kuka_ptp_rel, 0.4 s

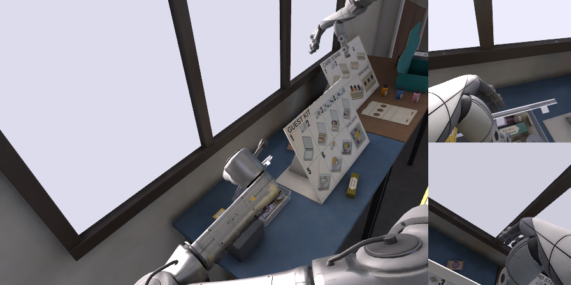R joints 66 88 -31 99 -94 87 -151, 576 -382 420, 0 0 -100, 100 0 0, 104, tips 9 -10 133, 25 112 135, 7 113 135, -11 113 131. L joints 52 53 -62 134 37 -73 111, 557 54 153, -6 -53 -84, -98 -14 16, 45, tips 14 -21 134, 26 -81 136, 7 -83 135, -11 -44 71. Torso joints 665. Base. Camera 86 486 780, 67 -45 -59, -64 -75 -15

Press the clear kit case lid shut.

L: PTP_REL {A1 6.25, A2 -8.70, A3 -10.25, A4 3.68, A5 -5.61, A6 -19.16, A7 1.22}
L: GRIP(36.1)
L: SET_thumb({thumb_x 0.3, thumb_y -3.8, thumb_z 0.1})
L: SET_index({index_x 0.0, index_y 3.0, index_z 0.0})
L: SET_middle({middle_x 0.0, middle_y 0.7, middle_z 0.0})
L: SET_ring({ring_x 0.0, ring_y 0.0, ring_z -3.2})
